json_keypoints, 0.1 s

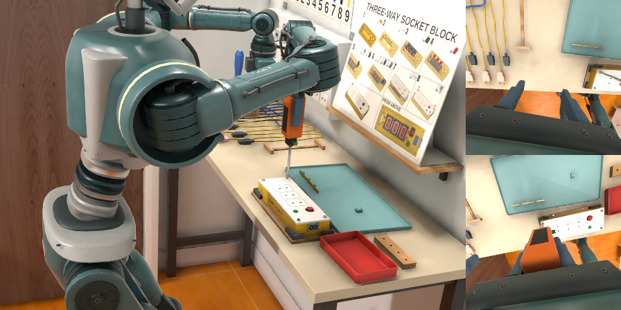R 442 138 210, 1 0 -100, 0 -100 0, 42. L 441 341 194, 1 0 -100, -18 -98 0, 72. Base. Camera -215 -1203 732, 33 86 -39, 94 -33 6
{"right": {"points": [440.7, 137.6, 330.4, 441.9, 169.1, 210.5, 442.0, 107.2, 210.2]}, "left": {"points": [439.5, 341.1, 314.4, 432.4, 295.9, 194.3, 448.8, 386.4, 194.5]}, "base": [0.0, 0.0, 0.000]}

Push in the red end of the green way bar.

{"right": {"points": [441.5, 137.6, 322.4, 442.2, 162.5, 202.5, 442.3, 113.7, 202.3]}, "left": {"points": [441.1, 341.4, 313.7, 433.5, 296.3, 193.6, 450.0, 386.8, 193.8]}, "base": [0.0, 0.1, 0.000]}
